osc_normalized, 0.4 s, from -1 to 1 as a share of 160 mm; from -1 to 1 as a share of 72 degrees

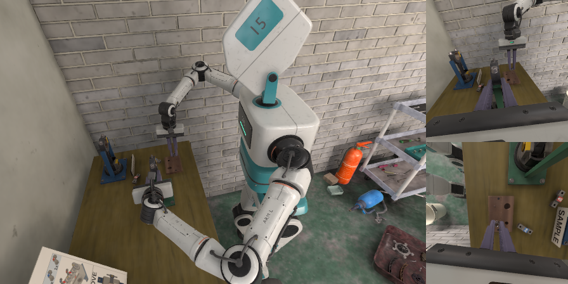R 451 -215 919, 1 0 -100, 100 1 1, 13. L 510 26 1014, 13 -93 -35, -99 -14 0, 23. Base. Camera 329 669 1648, -8 -79 -61, -99 11 -2

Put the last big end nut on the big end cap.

[0.115, 0.213, 0.458, 0.008, -0.070, 0.191, 1.00, 0.000, 0.000, 0.000, 0.000, 0.000, 0.000, 1.00, 0.000, 0.000, 0.000]
